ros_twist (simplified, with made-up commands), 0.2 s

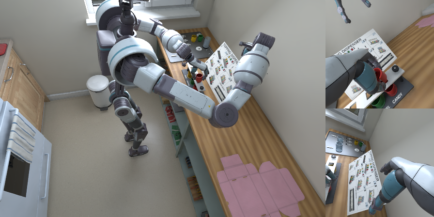R 723 -193 1231, 1 -1 -100, 64 77 0, 119, tips 21 -14 152, 30 130 154, 6 130 155. L 525 -66 1003, 12 -14 -98, -90 40 -17, 42, tips 22 -26 153, 30 -88 154, 5 -88 154. Base. Camera -134 -870 2012, 24 51 -83, 94 -34 7

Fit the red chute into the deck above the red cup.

right_twist: {linear: {x: 0.000, y: 0.000, z: 0.000}, angular: {x: 0.00, y: 0.00, z: 0.00}}
right_gripper: {position: 0.119}
right_thumb: {thumb_x: 0.000, thumb_y: 0.000, thumb_z: 0.000}
right_index: {index_x: 0.000, index_y: 0.000, index_z: 0.000}
right_middle: {middle_x: 0.000, middle_y: 0.000, middle_z: 0.000}
left_twist: {linear: {x: -0.006, y: 0.010, z: -0.018}, angular: {x: 0.00, y: 0.00, z: 0.00}}
left_gripper: {position: 0.027}
left_thumb: {thumb_x: 0.000, thumb_y: 0.000, thumb_z: 0.000}
left_index: {index_x: 0.000, index_y: 0.000, index_z: 0.000}
left_middle: {middle_x: 0.000, middle_y: 0.000, middle_z: 0.000}
cmd_vel: {linear: {x: 0.000, y: 0.000}, angular: {z: 0.00}}
